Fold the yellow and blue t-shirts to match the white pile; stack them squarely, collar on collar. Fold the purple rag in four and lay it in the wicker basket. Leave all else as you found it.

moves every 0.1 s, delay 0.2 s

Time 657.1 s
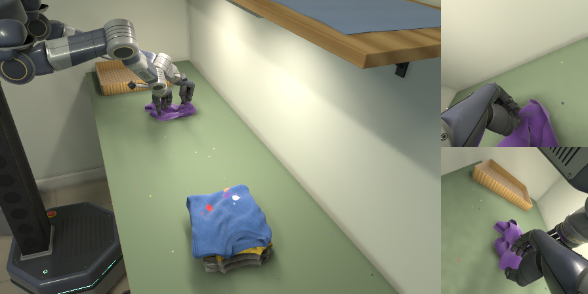C535 R438686593500600509495491599034t515523625i521571625m504571625r487571622l472574609e428585508 L466688617500600500430500428000t515468624i521453625m504454625r487453622l472451609e377633635

R504505506503498500500
R503506504502498500500
R502506502502498501500e502518496
R501506501503498500500
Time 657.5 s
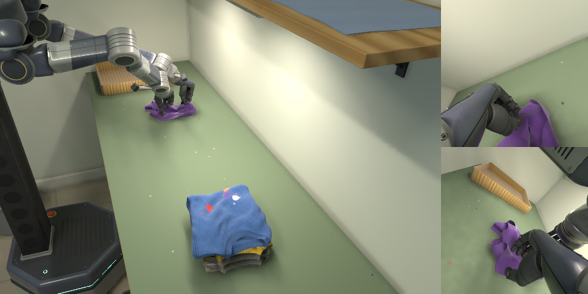C535 R440688595499599513492487599034t515522625i521571625m504571625r487571622l472574609e429591507 L466688617500600500430500428000t515468624i521453625m504454625r487453622l472451609e377633635

R500506500
R499507500
R499507500
R498507500
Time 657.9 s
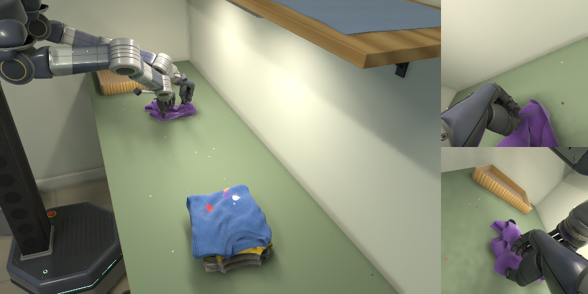C535 R441691596499599516490484598034t515522625i521571625m504571625r487571622l472574609e430597505 L466688617500600500430500428000t515468624i521453625m504454625r487453622l472451609e377633635

R499506500
R499505499
R499502499
hold
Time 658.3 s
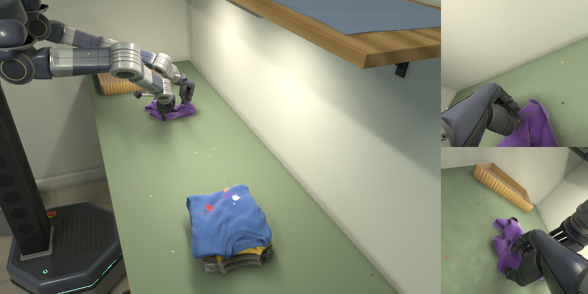C535 R441694596499599516490484598034t515523625i521571625m504571625r487571622l472574609e430599506 L466688617500600500430500428000t515468624i521453625m504454625r487453622l472451609e377633635

hold
R499501498t500499500
R499501496
R500501494
R500501493t500497500
